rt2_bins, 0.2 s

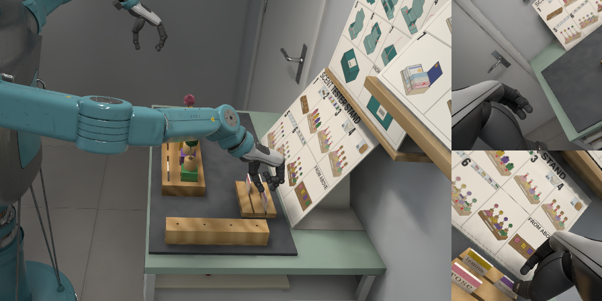R 731 -194 82, 19 -2 -98, 98 -6 19, 5, tips 15 33 124, 16 61 125, 6 44 74. L 423 372 213, -1 0 -100, -99 -17 1, 50, tips 15 -14 124, 24 -79 125, 6 -79 125. Base. Camera 438 -1062 715, 17 84 -52, 98 -12 13

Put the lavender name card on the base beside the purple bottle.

0 128 127 120 128 128 128 244 128 128 128 128 128 128 128 128 128 128 128 128 128 128 128 123 128 128 128 128 128 128 128 128 128 128 128 128
